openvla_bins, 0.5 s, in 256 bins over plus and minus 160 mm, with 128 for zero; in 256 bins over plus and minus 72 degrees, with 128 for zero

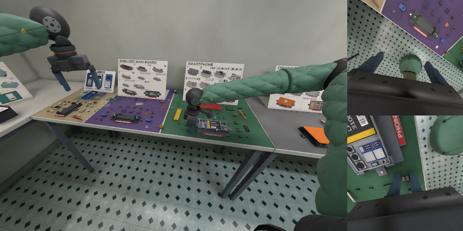R 99 79 667, 0 79 62, -22 60 -77, 24. L -386 -122 493, 0 79 61, 98 -10 14, 110. Base. Camera 486, 0 -79 -62

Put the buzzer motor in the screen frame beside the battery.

128 129 128 128 128 128 36 128 128 128 128 128 128 255 128 128 128
